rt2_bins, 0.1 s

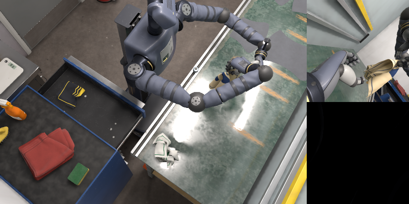R 462 47 378, -16 7 -99, -89 43 17, 0, tips 17 46 122, 21 60 125, 4 59 125, -12 54 122, -27 56 109. L 541 151 259, -52 -85 -11, -85 53 0, 48, tips 15 -15 124, 21 -78 125, 4 -79 125, -13 -79 122, -27 -81 109. Base. Camera 485 -710 1581, -21 32 -92, 86 52 -2

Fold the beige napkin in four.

0 128 128 128 128 128 128 255 128 128 128 128 128 128 128 128 128 128 128 128 128 128 128 125 123 128 125 129 128 125 128 128 128 128 127 128 128 128 128 128 128 128 128 128 128 128 128 128
